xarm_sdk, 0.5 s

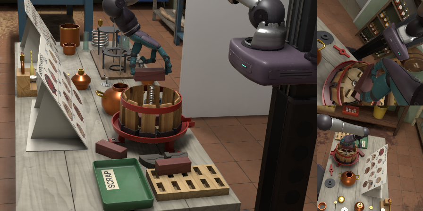R 440 -35 232, 2 24 -97, -100 -9 -4, 55, tips 15 0 124, 20 32 78, 2 108 126, -13 114 119, -30 108 100. Base. Camera 832 1543 799, -25 -89 -39, -97 24 6
arm.set_servo_cartesian([439.9, -34.7, 232.3, -177.5, 13.6, -84.4])
arm.set_gripper_position(489)
arm.move_thumb(15.3, -0.2, 124.3)
arm.move_index(19.6, 32.1, 78.3)
arm.move_middle(2.0, 108.0, 125.6)
arm.move_ring(-13.1, 114.0, 119.2)
arm.move_little(-30.0, 108.0, 100.0)
base.move(0.0, 0.0, 0.0)

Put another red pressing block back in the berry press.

arm.set_servo_cartesian([438.9, -35.0, 146.8, -177.6, 13.6, -83.9])
arm.set_gripper_position(359)
arm.move_thumb(13.8, 25.1, 123.8)
arm.move_index(19.6, 31.8, 79.0)
arm.move_middle(3.4, 85.7, 126.9)
arm.move_ring(-13.2, 114.2, 118.9)
base.move(0.1, 0.0, 0.0)
